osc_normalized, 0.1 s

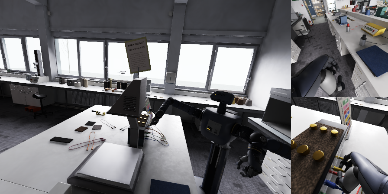R 540 -444 123, 47 -13 -88, -63 -75 -22, 0, tips 15 36 105, 19 57 108, 7 45 63, -10 43 56, -22 42 51. L 458 364 222, 31 -37 -88, -64 -76 10, 7, tips 17 -31 106, 18 -63 108, 7 -44 74, -10 -40 66, -21 -39 60. Base. Camera 1225 568 761, -50 -83 -25, -87 49 7

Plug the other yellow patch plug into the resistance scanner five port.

[0.011, -0.004, 0.000, 0.000, 0.000, 0.000, 1.00, 0.000, 0.000, 0.000, 0.000, 0.000, 0.000, 0.000, 0.000, 0.000, 0.000, 0.000, 0.000, 0.000, 0.000, 0.000, 0.000, 0.000, 0.000, 0.000, 0.000, 0.000, 0.84, 0.000, 0.000, 0.000, 0.000, 0.000, 0.000, 0.000, 0.000, 0.000, 0.000, 0.000, 0.000, 0.000, 0.000, 0.000, 0.000, 0.000, 0.000]
